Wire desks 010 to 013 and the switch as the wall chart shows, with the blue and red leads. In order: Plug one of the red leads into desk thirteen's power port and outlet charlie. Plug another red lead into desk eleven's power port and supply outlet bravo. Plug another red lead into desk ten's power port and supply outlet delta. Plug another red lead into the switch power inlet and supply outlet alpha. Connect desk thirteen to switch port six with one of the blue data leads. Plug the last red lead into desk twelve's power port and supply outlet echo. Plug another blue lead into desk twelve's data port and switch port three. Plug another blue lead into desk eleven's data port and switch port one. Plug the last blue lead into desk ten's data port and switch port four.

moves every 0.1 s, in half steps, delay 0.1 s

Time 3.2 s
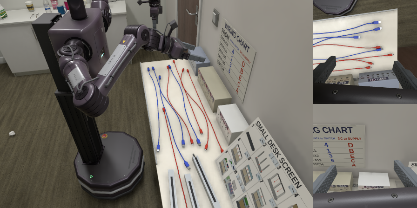C540 R538619471591539515519493402110e438618401 L493646609500600500510500600110e421563632

R496498501
R493496500
hold
R497498500
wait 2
R498498501
R499494506503502498500
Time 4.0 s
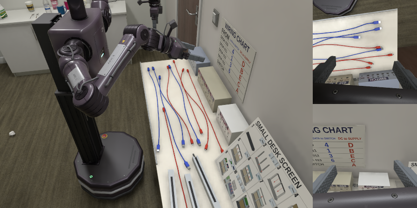C540 R538619471591539515519493402110e438618401 L493646609500600500510500600110e421563632

R503486510512502496500
R507478517520504493500e515518507
R512470521527506490500e519526509
R515462524535506490500e521530512
R516454523545508490500e523534515
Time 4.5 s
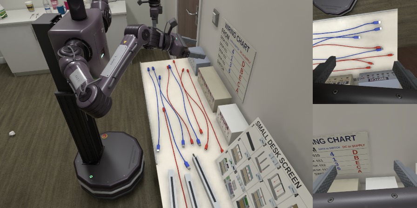C540 R540614476594530518515510402110e442623403 L493646609500600500510500600110e421564632

R519452516555512487500e521542522
R519448506562516487500e520550520
R519448492571518488500e518558524
R519452472580520491500e514566529
R521462448586526492500e509572533
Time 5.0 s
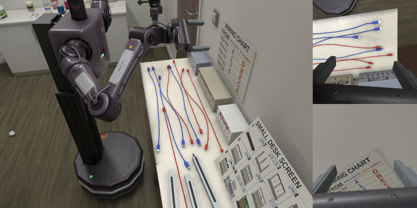C540 R546602478598512517507557418110e446633408 L493646609500600500510500600110e421564632

R521476423591530496500e502576530
R518498398596534497500e494580536
R513524375599540500500e485584541
R503556354601546503500e476582542
R493586340602552505500e466578542
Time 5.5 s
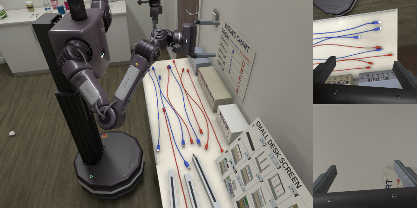C540 R552601450599506488495600504110e444660421 L493646609500600500510500600110e421564632

R476616334600556504500e458574541
R456642337596562507500e449568539
R435664345590566509500
R413674360583566509500
R396676377575568512500
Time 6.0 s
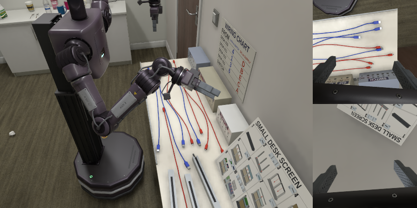C540 R541639405579541454518556581110e430680434 L493646609500600500510500600110e421564632

R383672400568568512500
R375660420558564512500
R374644438549560514500
R381622455541554512500
R394598470531546509500
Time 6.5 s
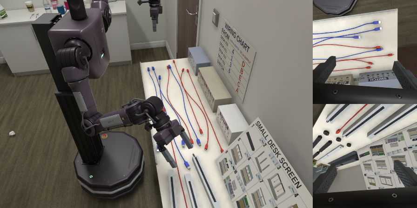C540 R508684381542577452565511575110e414688444 L493646609500600500510500600110e421564632

R410576481526538508500
R432554488517528507500
R456532494511518505500
R479514498
R494502499501502502500
